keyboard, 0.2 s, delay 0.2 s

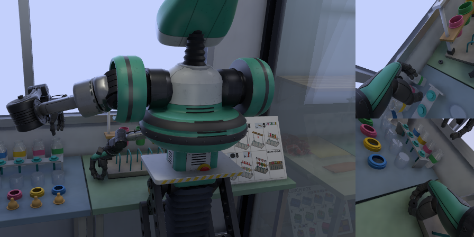R -296 709 1331, -1 100 0, -86 -1 51, 20, tips 15 27 125, 24 61 126, 6 64 125, -10 40 58, -21 40 53. L -492 537 1402, 1 100 -1, -11 0 -99, 44, tips 15 -17 124, 24 -76 125, 6 -76 125, -10 -40 67, -21 -39 60. Base. Camera 724, 2 31 95, 100 -6 0

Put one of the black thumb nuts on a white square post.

R> r12 x15
